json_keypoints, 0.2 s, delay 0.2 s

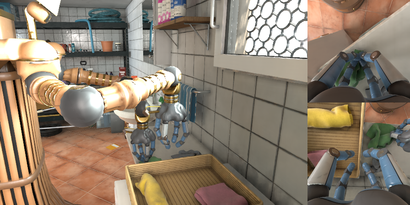R 585 -429 208, 0 0 -100, 71 70 1, 43, tips 0 -31 179, 31 0 179, 0 31 178, -31 0 179. L 520 -206 22, 0 0 -100, -9 100 0, 9, tips 0 13 180, 5 1 174, 0 -16 180, -15 -1 180. Base. Camera 252 -1242 611, 29 92 -25, 95 -30 -1
{"right": {"points": [584.7, -428.9, 327.7, 563.0, -450.7, 207.5, 607.6, -406.4, 207.9], "thumb": [0.0, -31.4, 179.0], "index": [31.3, -0.1, 178.7], "middle": [0.2, 31.1, 178.4], "ring": [-30.9, 0.0, 178.6]}, "left": {"points": [519.7, -206.6, 142.3, 518.8, -191.7, 22.3, 521.5, -221.0, 22.3], "thumb": [0.0, 13.2, 179.5], "index": [5.0, 0.8, 174.2], "middle": [-0.4, -15.9, 179.7], "ring": [-14.9, -0.9, 179.7]}, "base": [0.0, 0.0, 0.000]}

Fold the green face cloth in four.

{"right": {"points": [583.4, -426.3, 326.0, 561.5, -448.2, 205.8, 606.4, -403.5, 206.2], "index": [30.9, -0.1, 178.9], "middle": [0.2, 31.5, 178.5], "ring": [-31.2, 0.0, 178.7]}, "left": {"points": [521.6, -203.3, 144.1, 520.9, -192.8, 24.1, 522.7, -213.2, 24.1], "thumb": [0.0, -9.8, 165.0], "index": [-13.7, -0.3, 160.3], "middle": [-0.3, 16.3, 158.4], "ring": [15.4, 0.3, 158.3]}, "base": [0.1, 0.2, 0.000]}
